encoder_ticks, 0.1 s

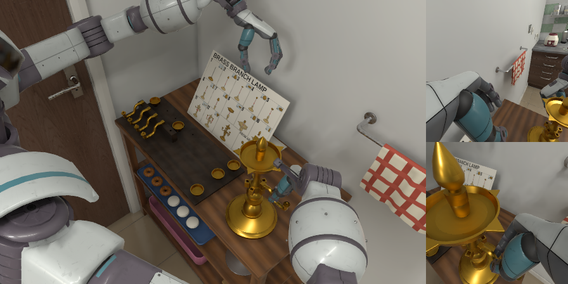R joints 83 68 -85 108 89 -48 28, 607 -262 208, -33 32 -89, 92 30 -24, 0, tips 21 45 153, 24 71 155, 9 56 79. L joints 86 30 -55 82 92 -74 9, 771 -1 446, -31 -32 -90, -72 70 0, 42, tips 22 -27 153, 34 -90 155, 9 -89 154. Torso joints 538. Base. Camera 61 -608 1117, 44 51 -74, 76 -65 0
2989,2823,1082,3275,3063,1497,2365,0,21,45,153,24,71,155,9,56,79,3029,2386,1417,2977,3096,1210,2153,42,22,-27,153,34,-90,155,9,-89,154,538,0,0,2048

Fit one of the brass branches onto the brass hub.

2984,2822,1081,3272,3061,1501,2362,0,25,65,146,28,52,147,9,55,80,3029,2386,1417,2978,3096,1210,2153,42,22,-26,153,34,-90,154,9,-90,154,538,0,0,2048
